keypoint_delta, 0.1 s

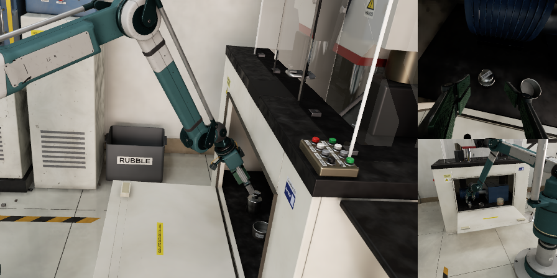R 257 904 1575, 53 83 15, 27 0 -96, 92. Camera 1035, 4 41 91, 99 -10 0

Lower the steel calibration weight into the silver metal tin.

R506507502500500500500500500
